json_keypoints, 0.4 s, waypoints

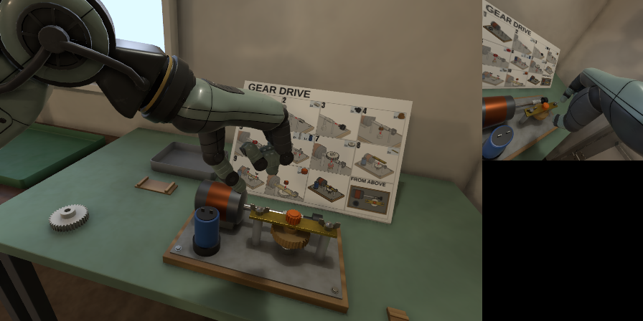R 316 -540 219, 13 -31 -94, 39 -85 34, 20, tips 20 29 148, 20 83 150, 8 53 90, -13 48 80. Camera -3 -504 410, 88 -4 -47, -1 -100 7
{"arm": {"points": [300.5, -502.0, 331.5, 308.5, -522.6, 211.9, 324.1, -556.4, 225.4], "thumb": [19.9, 28.9, 148.4], "index": [20.3, 82.7, 149.9], "middle": [8.0, 52.5, 89.6], "ring": [-13.0, 48.5, 79.6]}}

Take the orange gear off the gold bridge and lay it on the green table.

{"arm": {"points": [314.6, -540.3, 326.2, 316.1, -563.7, 206.9, 345.0, -587.2, 218.3], "thumb": [19.7, 28.5, 148.5], "index": [20.1, 82.7, 149.6], "middle": [7.9, 52.8, 90.1], "ring": [-13.2, 48.5, 79.9]}}
